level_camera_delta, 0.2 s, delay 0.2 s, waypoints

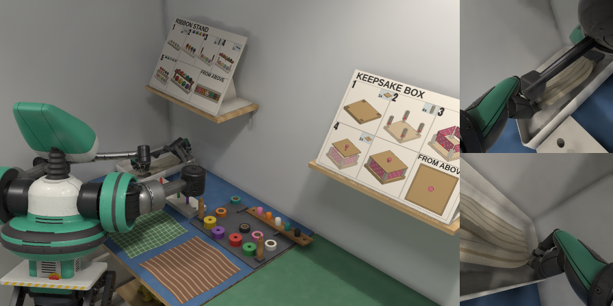R -212 1122 2060, 21 89 39, -28 -33 90, 0, tips 16 36 123, 21 48 125, 7 47 126, -12 47 122, -28 49 109. L -357 1117 1928, 3 96 28, 41 24 -88, 0, tips 15 -44 124, 21 -58 125, 4 -56 125, -13 -52 122, -27 -54 109. Base. Camera 1165, 0 47 88, 100 -1 0

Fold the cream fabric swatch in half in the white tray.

R499500501500500500513t499493500i501516501m498517500r499519501l500517501 L499500499500500500513t501514500i500493501m500490500r500488500l498487500 B500500500
